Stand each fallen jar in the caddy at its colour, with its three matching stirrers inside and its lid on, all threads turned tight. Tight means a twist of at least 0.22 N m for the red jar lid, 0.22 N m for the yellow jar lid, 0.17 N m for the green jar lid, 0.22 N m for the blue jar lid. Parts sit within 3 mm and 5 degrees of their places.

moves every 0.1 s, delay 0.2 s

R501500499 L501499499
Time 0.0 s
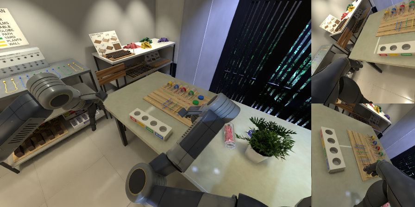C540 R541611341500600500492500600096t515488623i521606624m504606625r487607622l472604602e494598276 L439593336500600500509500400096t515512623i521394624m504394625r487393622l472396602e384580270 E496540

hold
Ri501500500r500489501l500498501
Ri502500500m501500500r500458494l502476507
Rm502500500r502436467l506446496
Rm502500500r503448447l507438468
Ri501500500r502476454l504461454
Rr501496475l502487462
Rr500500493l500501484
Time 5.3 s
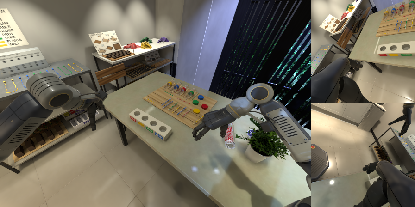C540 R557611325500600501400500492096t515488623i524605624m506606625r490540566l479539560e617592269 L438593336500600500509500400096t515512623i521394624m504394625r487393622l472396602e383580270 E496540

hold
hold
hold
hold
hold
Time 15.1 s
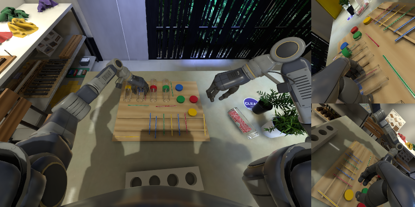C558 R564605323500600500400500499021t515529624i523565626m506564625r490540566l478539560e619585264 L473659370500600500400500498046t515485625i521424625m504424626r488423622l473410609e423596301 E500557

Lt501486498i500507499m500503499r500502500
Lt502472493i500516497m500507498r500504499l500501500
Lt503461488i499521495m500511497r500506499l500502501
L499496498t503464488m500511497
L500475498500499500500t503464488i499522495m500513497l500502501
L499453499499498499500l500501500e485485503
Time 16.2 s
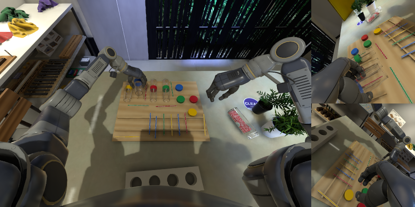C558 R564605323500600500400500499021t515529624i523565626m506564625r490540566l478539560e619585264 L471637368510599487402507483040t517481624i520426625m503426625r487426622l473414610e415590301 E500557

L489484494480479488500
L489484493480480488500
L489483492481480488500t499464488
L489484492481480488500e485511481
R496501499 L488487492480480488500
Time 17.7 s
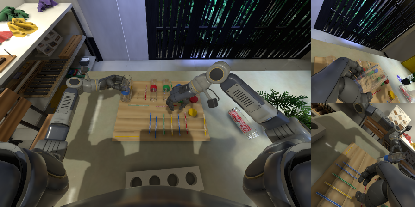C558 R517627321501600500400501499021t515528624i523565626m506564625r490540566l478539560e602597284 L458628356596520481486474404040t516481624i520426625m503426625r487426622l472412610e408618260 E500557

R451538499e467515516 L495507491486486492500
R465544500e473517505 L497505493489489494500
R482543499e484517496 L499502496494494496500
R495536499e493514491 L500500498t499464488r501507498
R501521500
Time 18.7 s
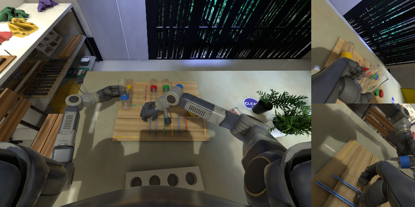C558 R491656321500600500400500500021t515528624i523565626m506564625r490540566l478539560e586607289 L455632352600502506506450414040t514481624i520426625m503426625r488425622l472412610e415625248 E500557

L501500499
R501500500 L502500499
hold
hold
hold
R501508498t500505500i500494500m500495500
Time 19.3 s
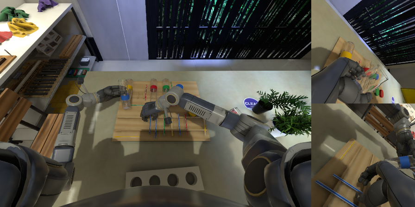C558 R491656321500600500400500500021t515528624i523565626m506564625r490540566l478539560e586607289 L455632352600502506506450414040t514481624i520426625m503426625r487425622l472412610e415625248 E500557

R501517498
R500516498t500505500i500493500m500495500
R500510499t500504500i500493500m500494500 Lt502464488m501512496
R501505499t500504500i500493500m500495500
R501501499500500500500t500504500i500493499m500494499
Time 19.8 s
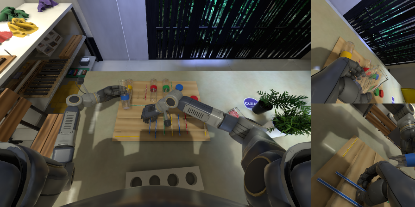C558 R491662320500600500400500500009t515534624i524558626m506558626r490540566l478539560e585610287 L455632352600502506506450414040t514481624i520426625m503426625r487425622l472412610e415625248 E500557

Rt500504500i500494499m500494500
Rt500502499m500499499
Rt500507497i499495498m500498498r500500499l501500499
Rt501511496i498494497m500497497r500500497l501500497
Rt501512496i498493497m500495498
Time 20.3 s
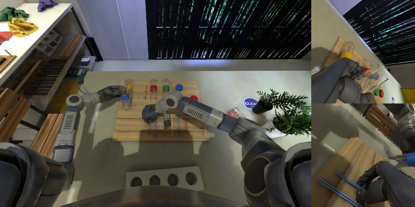C558 R491662321500600500400500500003t515536624i524554626m506554625r490540566l479539560e585610287 L455632352600502506506450414040t514481624i521426625m504426625r487425622l472412610e415625248 E500557

Rr500500497
Rr500500497l501500497
Rm499495497
R501498500r500500497
R500479502501500500500r500500497l500500498
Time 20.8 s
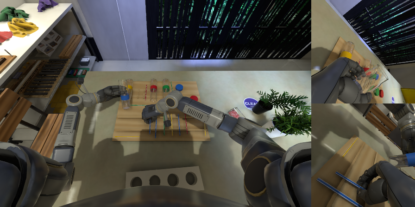C558 R491662320500600500400500500002t515537624i524554626m506554625r490540561l479539555e585610287 L455632352600502506506450414040t514481624i521426625m504426625r487425622l472412610e415625248 E500557

R498457507504500500500e504483516
R493449517511500500500e501478522
R487450527517500500500t502511497r500501498l500501498e495478524 Lt503464488
R484453533521501500500e491478524
R483456536523501501500e489479522
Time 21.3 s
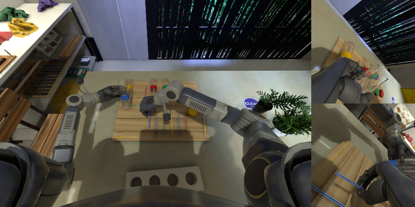C558 R488642329500599515400500500002t515537624i524553626m506554625r490540558l479539553e585601295 L455632352600502506506450413040t514481624i521426625m504426625r487425622l472412610e415625248 E500557

R483457537523501501500r499501499l500501499
R483457537523501501500
R483458537524501501500
R483458537524500501500r500502499l500501500
R483458538524500500500
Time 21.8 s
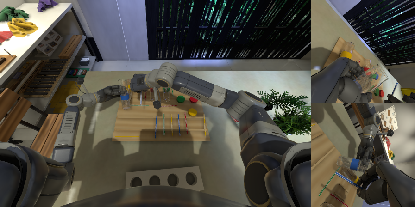C558 R479620349499586552400498502002t515537624i524553626m506554625r490541556l478541551e579592304 L455632352600502506506450414040t515481624i521426625m504426625r487425622l472412610e415625248 E500557

R482460537523501500500e482484513
R474468530521501501500e476489511
R466478522517500501500e468494509
R464492509510500500500e466499506
R467503499504500500500e470502503
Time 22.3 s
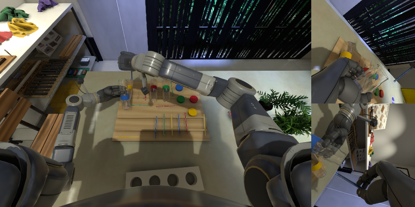C558 R463598370499555583400496501002t515537624i524553626m506554625r490543556l478542551e564584312 L455632352600502506506450414040t515481624i521426625m504426625r487425622l472412610e415625248 E500557

R481505496e482503501
R495502497e495502500 L501499498
Re500500500
hold
R502503498t501509497i499495498m500497499
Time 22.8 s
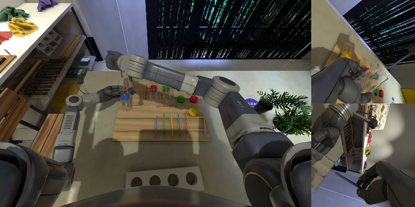C558 R454598370499553585400496501002t515537624i524553626m506554625r490543556l478542551e556584313 L455632352600502506506450414040t515481624i521426625m504426625r487425622l472412610e415625248 E500557

R501517491t500503499i500498499m500499499
R501530484t500499500i500501500m500501500
R501531482t500498500i500502500m500502500
R501525484t500497500i500504500m500503500
R501515490t500496500i500504500m500504500
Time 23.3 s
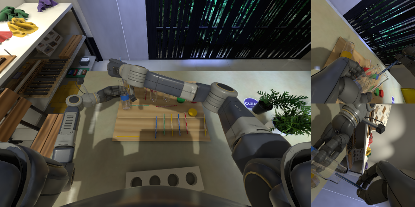C558 R455609365499553585400496501005t515535624i525554626m506556625r490543556l478542551e557592310 L455632352600502506506450414040t515481624i521426625m504426625r487425622l472412610e415625248 E500557

R501504496t500493500i499510500m500508500r500498504l500498504
R501493503t500495500l500499503
R504485507r500498507l501498506
R522485506r500500504l501500503e519490503
R541490501497500501500r500500504l500500503e537493498
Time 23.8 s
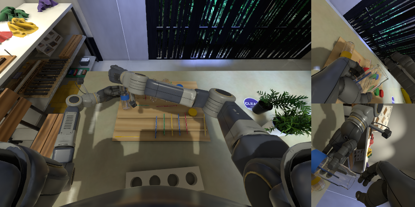C558 R455610364499553585400496501021t515529624i524565626m506564625r490541560l478540555e558593309 L455632352600502506506450414040t515481624i521426625m504426625r487425622l472412610e415625248 E500557

R548502487490500501500r500500502l500500502 L505499499
R544513472482500500500r500500502 L508499499
R535521462477500500500r500500502 L509499499
R528526458475500500500l501500501 L508499500
R526528456474500499500r500499501 L507499500
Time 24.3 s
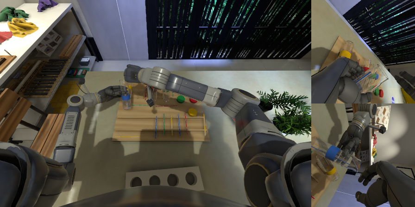C558 R477614355498571571400495502022t515528624i524565626m506564625r490541565l478540558e578592305 L457632352600502506506450413040t515481624i521426625m504426625r487425622l472412610e416625248 E500557

R526529456474500499500 L507499499e498499500
R526529456473500500500e521508482 L507499499
R527529456473500500500 L506499500
R526531457474500500500 L506499499
R524534459475500500500 L506499499
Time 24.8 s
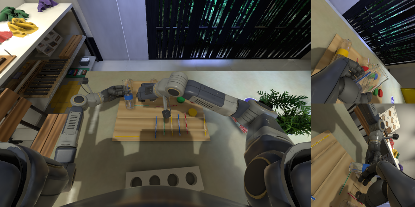C558 R491631330499595530400498503022t515528624i524565626m506564625r490540566l479540559e590598295 L461632353600502506506450413040t515481624i521426625m504426625r487425622l472412610e416625248 E500557

R518538468481500500500 L505499499
R511542480488500499500e504514480 L504499499
R505539490494500499500e499511487 L503499499
R501531497e497510491
R501518499
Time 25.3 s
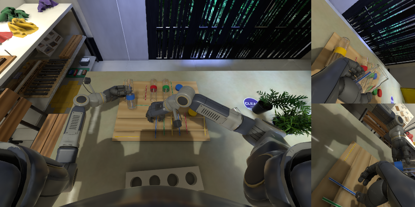C558 R500652315500600501400500504022t515528624i524565626m506564625r490540566l479540559e595607282 L463632353600502506506450413040t515481624i521426625m504426625r487425622l472412610e417626248 E500557

hold
hold
hold
R499508499499499500500t500505500i500494500m500495500
R498516498
R499515498t500505500i500494500
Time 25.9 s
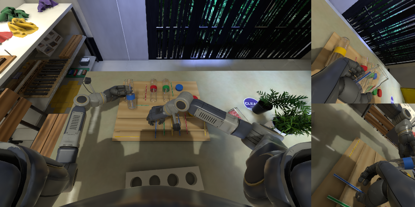C558 R500657315500600501400500504021t515528624i524565626m506564625r490540566l479540559e594608281 L463632353600502506506450413040t515481624i521426625m504426625r487425622l472412610e417626248 E500557

R500509499t500504500i500493499m500495500
R501504499t500504500i500494499m500495500 L500499499
R500501499t500504500i500494500
Rt500505500i500495500m500495500
Rt500506500m500495500
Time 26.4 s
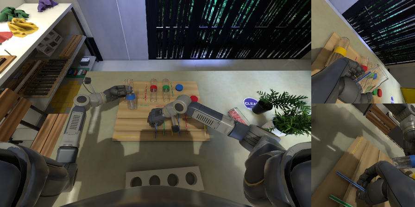C558 R500662315500600500400500503007t515534625i524555625m506557625r490540566l479540559e593610279 L463632353600502506506450413040t515481624i521426625m504426625r487425622l472412610e417626248 E500557

Rt500504499i500498499m500500499
Rt501508497i499497498m500499498r500500499
Rt501512495i498496498m500497497r500500497l500500497
Rt501514495i498495498m500495498
Rr500500497
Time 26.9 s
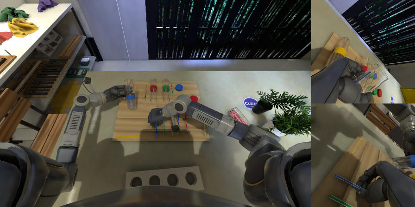C558 R500662315500600500400500503004t515535625i524552625m506555625r490540565l479540559e593610280 L463632353600502506506450413040t515481624i521426625m504426625r487425622l472412610e417626248 E500557

Rr500500497l501501498
R499497500l501501498
R498478503502500500500r500500497l500501498
R497456508505500500500e504484516
R492448519511500500500i499494498r500501497l500500498e501480523
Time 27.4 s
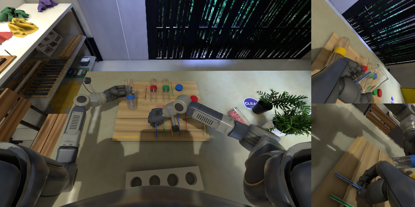C558 R499661315500600500400500503002t515536624i523553625m506554625r490540561l479540555e593609281 L463632353600502506506450413040t515481624i521426625m504426625r487425622l472412610e417626248 E500557

R487450530517500501500e495480527
R484454537521500501500r500501498l500501498
R483457540523500500500
R482457541523500500500r499501499 L500499499500500501500
R483458542523500500500
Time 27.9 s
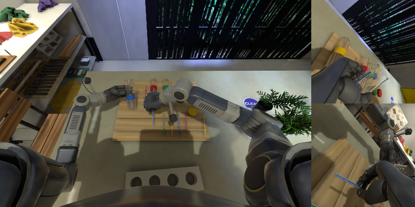C558 R493634331499596528400498503002t515537624i524553625m506554625r490541558l478541552e590598295 L463632353600502506506450414040t515481624i521426625m504426625r487425622l472412610e417626248 E500557

R483458542524500501500e486482520
R483458541524500501500r500501499l500500499e486482518 Lm501512497r501507498
R483458541524500501500e484485516
R482461541523500501500e482487515
R474468535521500500500
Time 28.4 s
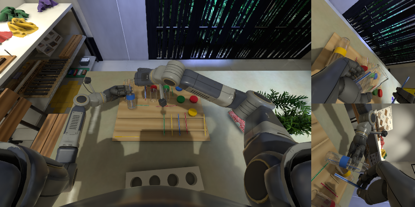C558 R483610356498575566400496502002t515537624i524553625m506554625r490542556l478542551e581588306 L463632353600503506506450414040t515481624i521426625m504426625r487425621l472412610e417626248 E500557

R466477527517500500500
R463491512511500500500
R466502500
R480505496
hold
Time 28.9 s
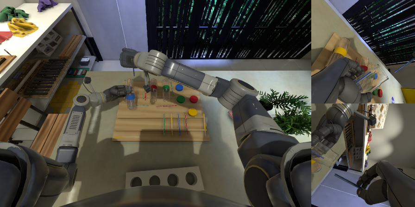C558 R466597371498553585400496500002t515537624i524553625m506554625r490542556l478542551e565585312 L463632353600503506506450414040t515481624i521426625m504426625r488425621l472412610e417625248 E500557

hold
hold
hold
hold
R499516491t501506499i499497499m500498499
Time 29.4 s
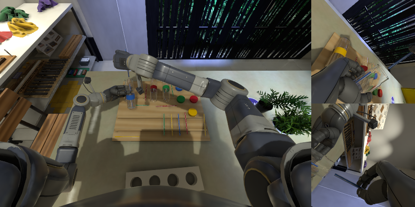C558 R462598371498552585400495501002t515537624i524553625m506554625r490542556l478542551e563586312 L463631353600503506506450414040t515481624i521426625m504426625r488425621l472412610e417625248 E500557

R498532484t500499500i500499500m500499500
R499532482t500498500i500502500m500502500
R501524484t500498500i500503500m500503500e502518489
R501514490t500497500i500505500m500504500e502509494
Rt500493500i500511500m500508500r500499502l500499501e501502498
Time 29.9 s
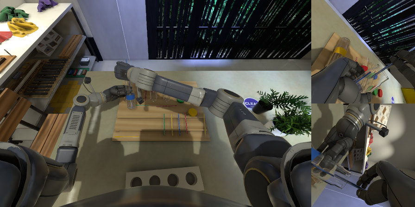C558 R462611364498552585400495501006t515534625i524554626m507556625r490542556l478542551e564596307 L463632353600503506506450414040t515481624i521426625m504426625r488425621l472412610e417625248 E500557

R501493502t500495500m500508500r500497503l501497503
R505485507r500498506l500499504
R525485507499500500500l501499503
R547490501497500501500r500500503l500501504e542493493 L503499499
R557502487490500501500r500500502l501499504e551494486 L512499499
